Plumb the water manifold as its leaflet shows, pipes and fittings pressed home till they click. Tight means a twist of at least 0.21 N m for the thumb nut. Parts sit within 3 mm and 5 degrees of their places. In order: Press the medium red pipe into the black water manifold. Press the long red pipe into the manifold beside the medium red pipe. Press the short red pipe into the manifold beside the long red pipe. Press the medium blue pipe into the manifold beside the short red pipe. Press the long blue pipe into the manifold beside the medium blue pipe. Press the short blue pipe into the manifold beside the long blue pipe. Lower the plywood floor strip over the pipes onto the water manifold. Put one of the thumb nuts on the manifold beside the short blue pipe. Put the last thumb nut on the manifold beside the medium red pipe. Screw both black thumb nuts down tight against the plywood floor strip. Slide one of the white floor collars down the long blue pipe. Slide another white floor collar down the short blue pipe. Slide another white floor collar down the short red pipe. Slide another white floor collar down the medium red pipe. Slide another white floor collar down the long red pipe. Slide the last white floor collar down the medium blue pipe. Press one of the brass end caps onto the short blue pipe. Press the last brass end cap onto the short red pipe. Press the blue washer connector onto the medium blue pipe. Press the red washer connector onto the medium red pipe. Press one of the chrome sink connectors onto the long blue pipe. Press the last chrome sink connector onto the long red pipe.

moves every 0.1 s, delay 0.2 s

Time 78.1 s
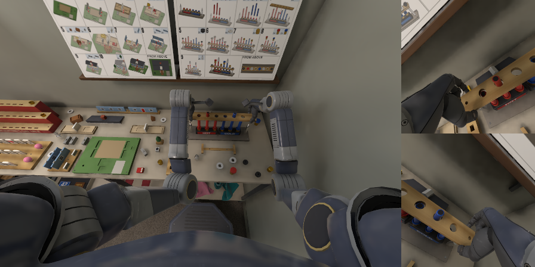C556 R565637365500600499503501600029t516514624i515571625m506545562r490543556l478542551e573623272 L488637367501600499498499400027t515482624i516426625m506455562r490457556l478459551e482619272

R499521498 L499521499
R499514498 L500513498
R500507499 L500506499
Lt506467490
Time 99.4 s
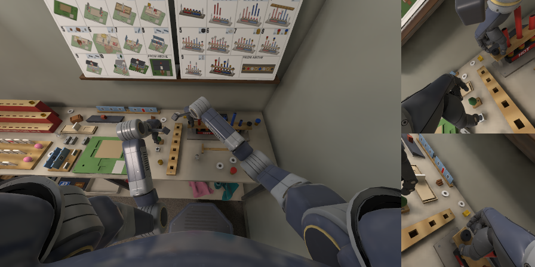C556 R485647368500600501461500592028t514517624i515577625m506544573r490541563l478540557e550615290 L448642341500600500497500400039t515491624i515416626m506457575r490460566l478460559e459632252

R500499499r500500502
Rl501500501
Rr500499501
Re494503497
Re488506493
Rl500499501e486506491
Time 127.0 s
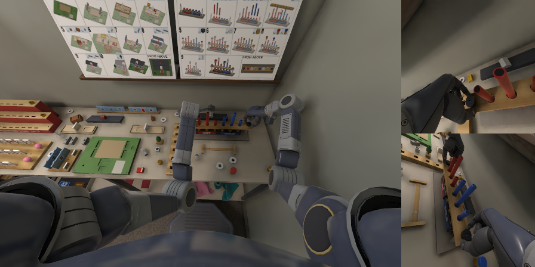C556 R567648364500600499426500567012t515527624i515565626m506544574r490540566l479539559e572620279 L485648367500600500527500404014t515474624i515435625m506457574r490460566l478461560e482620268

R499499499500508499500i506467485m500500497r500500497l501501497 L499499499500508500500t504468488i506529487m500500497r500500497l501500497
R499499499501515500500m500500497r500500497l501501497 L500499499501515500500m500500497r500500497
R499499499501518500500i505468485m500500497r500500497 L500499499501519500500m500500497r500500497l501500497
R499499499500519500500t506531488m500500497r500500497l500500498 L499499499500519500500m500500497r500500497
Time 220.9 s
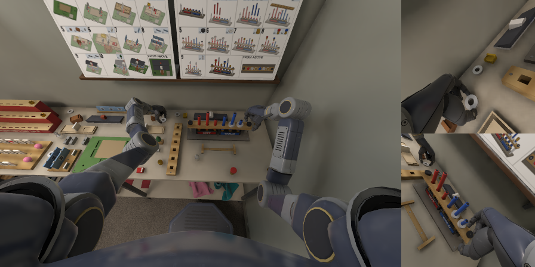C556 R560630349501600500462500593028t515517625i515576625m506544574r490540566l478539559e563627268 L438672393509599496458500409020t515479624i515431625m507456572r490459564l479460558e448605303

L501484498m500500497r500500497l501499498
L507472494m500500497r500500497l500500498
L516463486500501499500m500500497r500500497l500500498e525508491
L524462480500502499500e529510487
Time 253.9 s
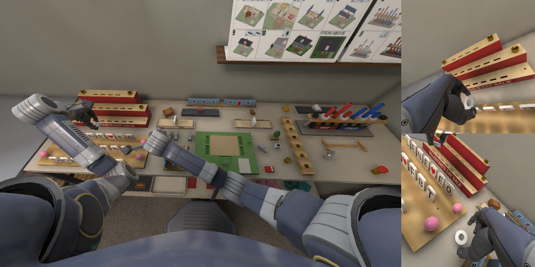C556 R448644325490599497465500594038t515510625i515583625m506544574r490540566l478539559e530621274 L381621343502600500535500406018t515476624i515432626m506455563r490458556l478458551e427621279

hold
hold
R500505497t500506500i500495500
R500510496
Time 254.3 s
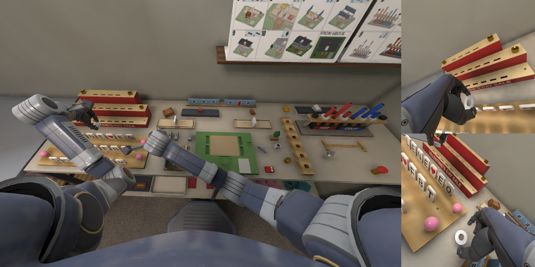C556 R448644325490599497465500594038t515510625i515583625m506544574r490540566l478539559e530622274 L381621343502600501535500406018t515476624i515432626m506455563r490458556l478458551e427622279

R500511497t500505500i500495500 L501499499
R500510498499500500500t500504500i500495500
R501506498t500504500i500495500
R501502499t500504500i500495500
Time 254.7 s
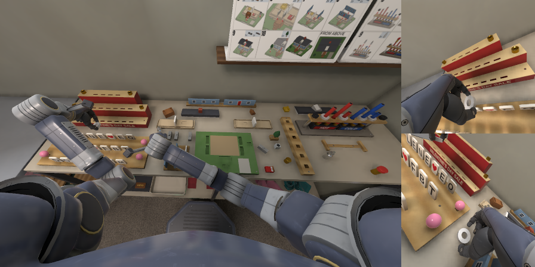C556 R447649325490599496465500594029t515517625i515577625m506544574r490540566l478539559e531623273 L381621343502600501535500406018t515476624i515432626m506455563r490458556l478458551e427622279

R501502499t500505500i500495500
Rt500505500i500495500
Rt500506499i500495500
Rt500507499i500495500
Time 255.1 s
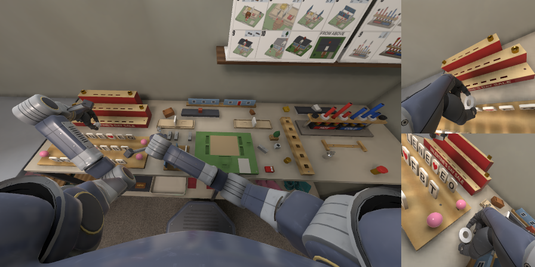C556 R447649325490599496465500594024t515519625i515571625m507544574r490540566l478539559e531623273 L381621344502600501535500406018t515476624i515432626m506455563r490458556l478458551e427622279

Rt500506500i500494500
Rt500504499i500496499
R502500498t500509498i501492498m500500498r500500498l501500498
R502491499t501512497i502488497m500500497r500500497
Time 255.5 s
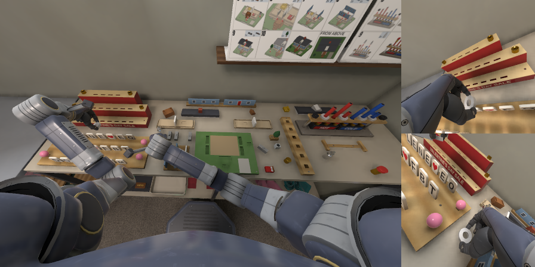C556 R447649325490599496465500594020t515522625i515569626m507544574r490540566l478539559e531623273 L381621344502600501535500406018t515476624i515432626m506455563r490458556l478458551e427622279

R501478499m500500497l501500497 Lt500488497r500499500
R500462499t501512498i502487497m500500497r500500497e492490514
R502452500m500500497r500500497l501500498
R510453503m500500497r500500497l500500498
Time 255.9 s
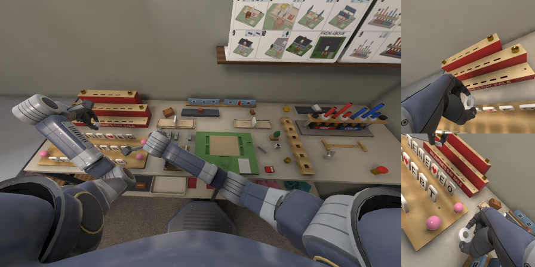C556 R447640324490599496465500594019t515523624i515569625m507544570r490540562l479539556e529620275 L381621343502600501535500406018t514477624i515432626m506455563r490457556l478458551e427622279

R519460506
R532472510m500500497r500500497l500500498
R544483513
R550493514m500500497r499501498l500501498
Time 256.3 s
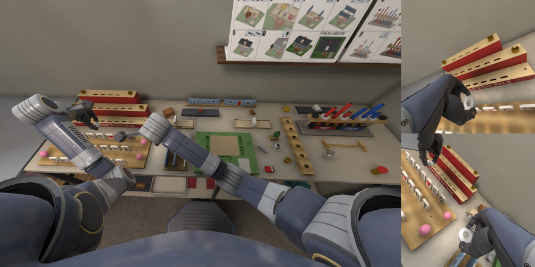C556 R456623328490599496466500594019t515523624i515569625m507544567r491540559l479539554e529617280 L381621343502600501535500406018t514477624i515432626m506455563r490457556l478458551e427622279

R551498514
R551501512
R551503511m500501499r500501499l500501499
R552504510
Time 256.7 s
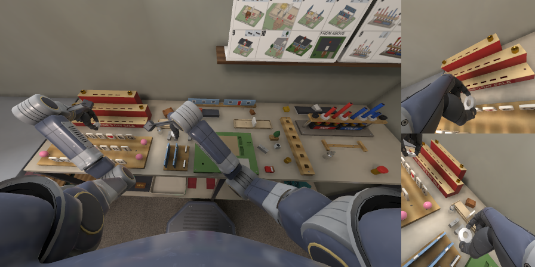C556 R478621334490599496466500594019t515523624i515569625m507544564r490541557l479540552e540622277 L381621343502600501535500406018t514477624i515432626m506455563r490457556l478458551e427622279

R552504509
R552504508r500501499l500501499
R552504507
R553504506
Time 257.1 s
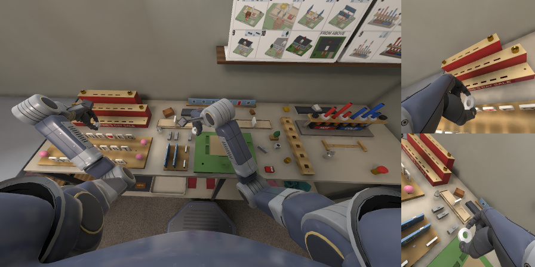C556 R501623338490599496465500594019t515523624i515569625m507545563r490542556l478541551e548626272 L381621343502600501535500406018t514477624i515432626m506455563r490457556l478458551e427622279

R553503505
R552501504
R550501503
R541500501
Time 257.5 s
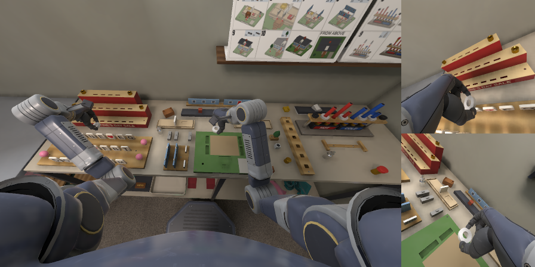C556 R524625341490599496465500594019t515523624i515569625m507545563r490542556l478542551e554628267 L381621343502600501535500406018t514477624i515432626m506455563r490457556l478458551e427622279

R529499500 Lt502487498
R515499499
hold
hold
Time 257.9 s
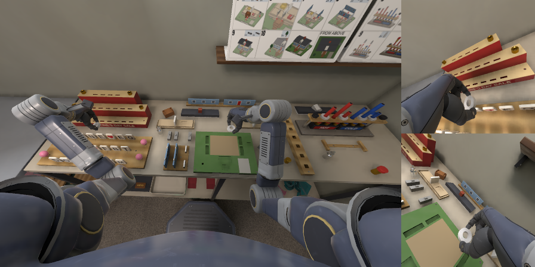C556 R537625341490599496465501594019t515523624i515569625m507545563r490542556l478542551e557629266 L381621343502600501535500406018t514477624i515432626m506455563r490457556l478458551e427622279

hold
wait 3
R500500500
hold
hold
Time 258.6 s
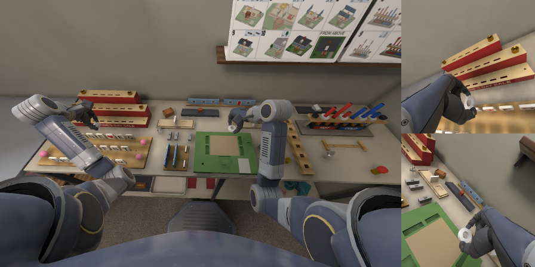C556 R537625341491599496466501594019t515523624i515569625m507545563r490542556l478542551e557628267 L381621343502600501535500406018t514477625i515432626m506455563r490457556l478458551e427622279

hold
B500498500
B500494500
B499487500
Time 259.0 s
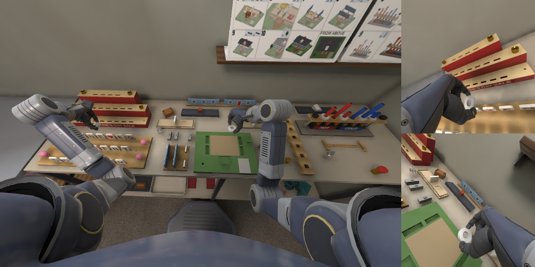C556 R537625342491599496466501594019t515523624i515569625m507545563r490542556l478542551e557628267 L381621343502600501535500406018t514477625i515432626m506455563r490457556l478458551e427622279

B498480500
B498473500
B497466500
B497460499
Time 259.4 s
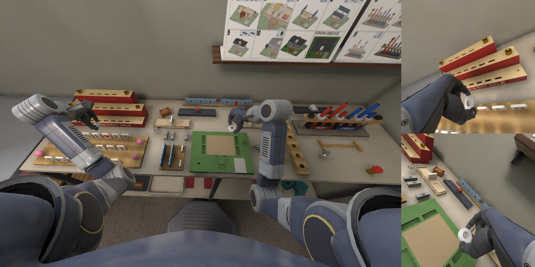C556 R537625342491599496466501594019t515523624i515569625m507545563r490542556l478542551e558628267 L381621343502600501535500406018t514477625i515432626m506455563r490457556l478458551e428622279

L501499499 B496455499
B496451500
B496446500
B496441499
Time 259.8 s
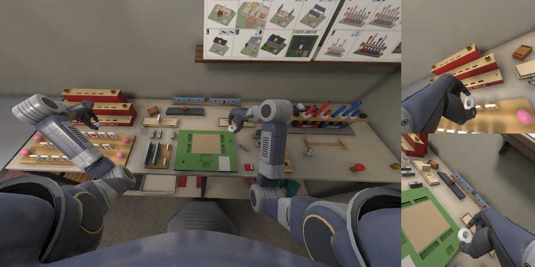C556 R537625341491599496466501594019t515523624i515569625m507545563r490542556l478542551e557628266 L381621343502600500535500406018t514477625i515432626m506455563r490457556l478458551e427622279

B495438499
B495435500
B495432500
B494431500
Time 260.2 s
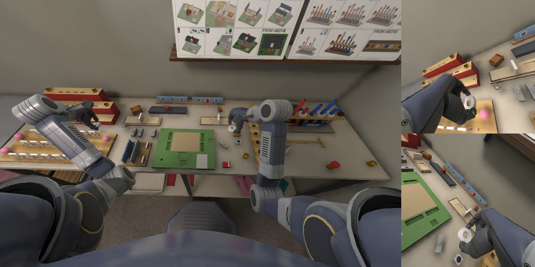C556 R537625341491599496466501594019t515523624i515569625m507545563r490542556l478542551e553628267 L381621343502600501535500406018t514477625i515432626m506455563r490457556l478458551e423622279

B494430499
B495430499
B495430499
B494431500
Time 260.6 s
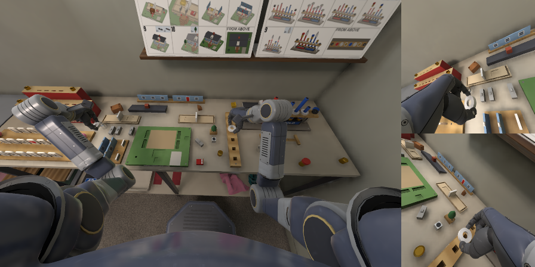C556 R537625342491599496466501594019t515523624i515569625m507545563r490542556l478542551e557628267 L381621344502600501535500406018t514477625i515432626m506455563r490457556l478458551e427622279

Rt502512498i501488497r500501500 B494433500
B495436499
B495439499
B496443500
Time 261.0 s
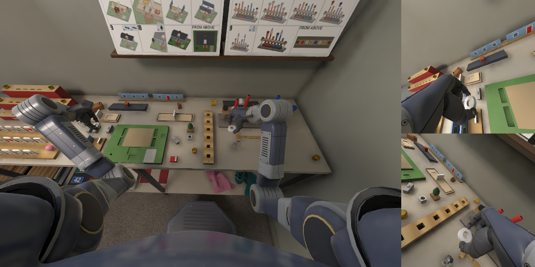C556 R537625342490599496465501594019t516523625i515569625m507545563r490543556l478542551e556628267 L381621343502600501535500406018t514477625i515432626m506455563r490457556l478458551e426622279

B496447500
B496451500
B497457500
B497463500
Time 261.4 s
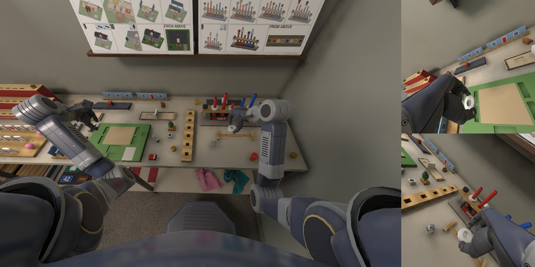C556 R537625342490599496466501594019t516523625i515569625m507545563r490543556l478542551e556628267 L381621343502600501535500406018t514477625i515432626m506455563r490457556l478458551e426622279

B497469499
Rt499512497 B498475499
B499481500
B499488500
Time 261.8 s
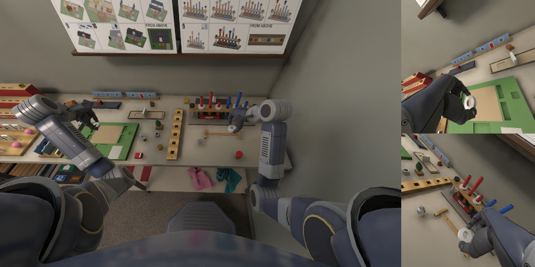C556 R536625342490599496465501594019t516523625i515569625m507545563r490543556l478542551e556628267 L381621343502600501535500406018t514477625i515432626m506455563r490457556l478458551e426622279

hold
hold
hold
hold
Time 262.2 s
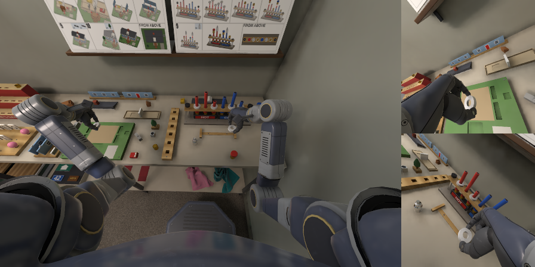C556 R537625342490599496465501594019t515523624i515569625m507545563r490543556l478542551e556628267 L381621343502600501535500406018t514477625i515432626m506455563r490457556l478458551e426622279

hold
hold
L511497504500501500500
L522495509500503499500
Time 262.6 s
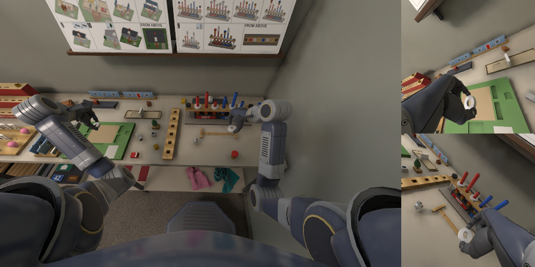C556 R537625342490599496466501594019t515523624i515569625m507545563r490543556l478542551e557628267 L381621343502600501535500406018t514477625i515432626m506455563r490457556l478458551e427622279

L534492515500506498500
L543490519500509497500
L547490519500510497500
L548489519500510497500
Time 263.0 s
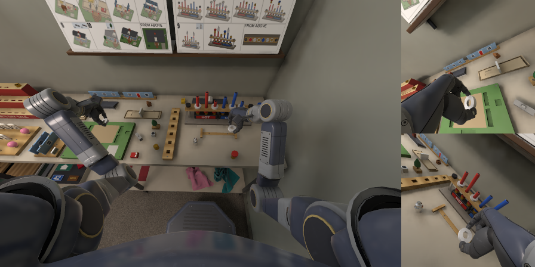C556 R537625342491599496466501594019t515523624i515569625m507545563r490543556l478542551e557628267 L395618350505600500527499404018t514477625i515432626m506455563r490457556l478458551e430621282

L549488518500510496500
L549489517500510496500
L549489516500510496500
L549489516500510496500
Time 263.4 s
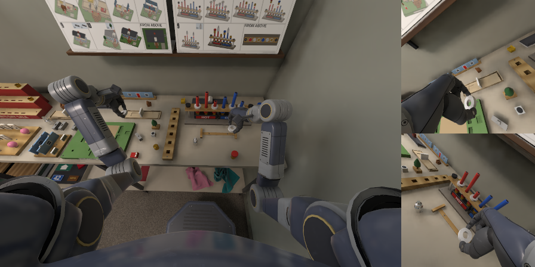C556 R537625342491599496466501594019t515523624i515569625m507545563r490543556l478542551e557628267 L417614358510600499511497401018t514477625i515432626m506455563r490457556l478458551e434619287

L549489515500510496500
L549489514500511496500
L549488514500511497500
L550489513500510497500
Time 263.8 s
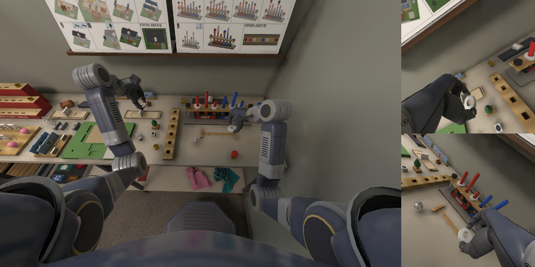C556 R537625341490599496466501594019t515523624i515569625m507545563r490543556l478542551e557628266 L439609365515599496495497400018t514477625i515432626m506455563r490457556l478458551e439615293

L550489512500510496500
L550489512500510496500
L550489511500510496500
L550489510501510496500
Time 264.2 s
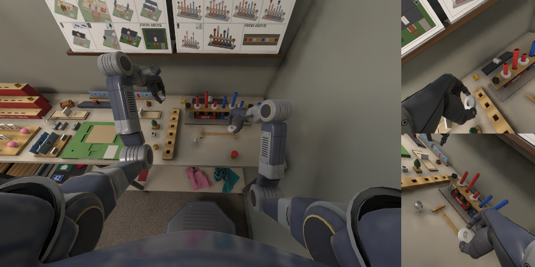C556 R537625341490599496466501594019t515523624i515569625m507545563r490543556l478542551e556628266 L461604371519598492479497402018t514477625i515432626m506455563r490457556l478458551e445610299

L551489509501510496500
L551489509500510497500
L551490508500510497500
L549492507500509496500
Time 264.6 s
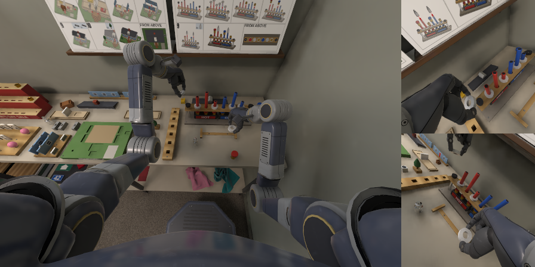C556 R537625341490599496466501594019t515523624i515569625m507545563r490543556l478542551e556628266 L484600376522597489464498407018t514477625i515432626m506455563r490457556l478458551e453604304

L544495505500508496500
L536497503501506498500
L522501501
L510505500501500499500
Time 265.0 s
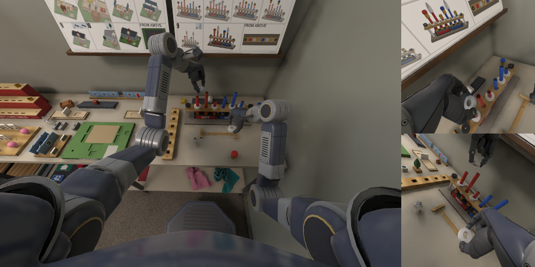C556 R537625341490599496466501594019t515523624i515569625m507545563r490543556l478542551e556628266 L504597378525596486452499412018t514477625i515432626m506455563r490457556l478458551e461598307

Rt499512498i502487497 L503504499
hold
hold
hold
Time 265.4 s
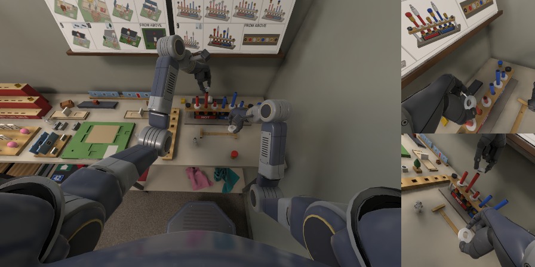C556 R537625341490599496466501594019t514522624i515568625m507545563r490543556l478542551e556628266 L507599379525596486452500412018t514477625i515432626m506455563r490457556l478458551e462599306

hold
L498500498
hold
L498499499
hold
